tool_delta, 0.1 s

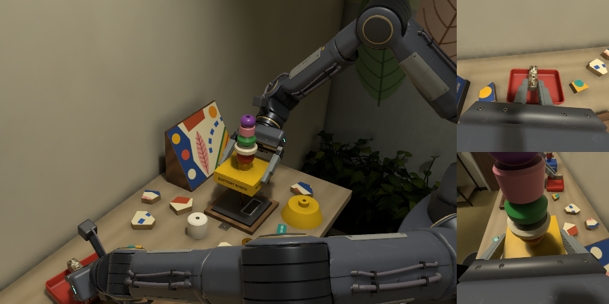R 62 646 936, -43 56 -71, -85 1 53, 104. L -249 708 662, -54 61 57, 73 0 69, 19. Base. Camera 1566, 2 54 84, 100 -4 0

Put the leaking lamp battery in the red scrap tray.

R500500499500500500490 L484502513500500500490 B500500500
